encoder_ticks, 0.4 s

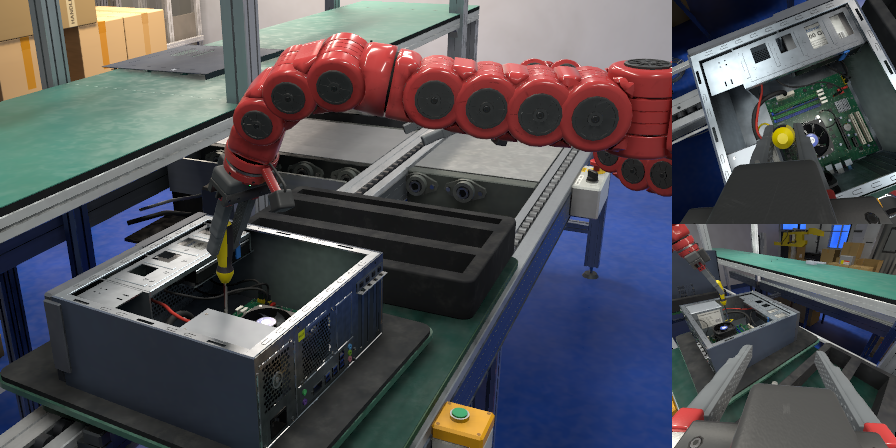R joints 30 11 -1 25 64 -30 -44, 701 -183 1128, 70 64 -32, 67 -74 -4, 80. L joints 9 30 4 3 15 -26 -37, 825 278 1073, 42 -13 -90, -34 -94 -2, 23. Torso joints 783. Camera 237 1121 1518, 40 -83 -38, -90 -43 -1
2393,2171,2040,2329,2772,1706,1551,80,2147,2388,2092,2079,2215,1750,1628,23,783

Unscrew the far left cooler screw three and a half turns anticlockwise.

2390,2172,2041,2329,2773,1706,1553,80,2004,2377,2142,2094,2065,1753,2037,0,782
